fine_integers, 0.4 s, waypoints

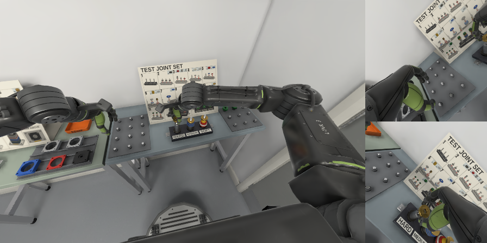R 493 -52 913, 0 0 -100, 96 28 0, 28, tips 15 23 124, 24 66 126, 6 67 125, -10 42 56, -22 42 51. L 449 211 969, 1 -1 -100, -100 8 -1, 53, tips 15 -13 124, 24 -81 126, 6 -81 125, -10 -40 66, -21 -39 59. Base. Head -10 48. Camera 100 -13 1332, 66 -12 -75, -17 -98 0
49307,-5248,91321,18817,25113,-19,2795,1474,2326,12435,2375,6550,12570,610,6692,12515,-977,4194,5611,-2190,4163,5094,44878,21070,96935,-21299,23089,-152,5332,1516,-1256,12422,2373,-8098,12562,617,-8079,12511,-957,-4004,6578,-2139,-3898,5919,0,0,0,-1743,8391

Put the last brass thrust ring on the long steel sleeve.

49310,-5269,88840,18834,25074,-73,1386,1611,3871,12075,2226,5604,12297,607,6037,12230,-987,4212,5598,-2156,4165,5083,44860,21123,96884,-21301,23087,-146,5342,1522,-1261,12423,2370,-8107,12562,612,-8118,12512,-961,-3996,6580,-2118,-3894,5915,-9,-6,-1,-1746,8389
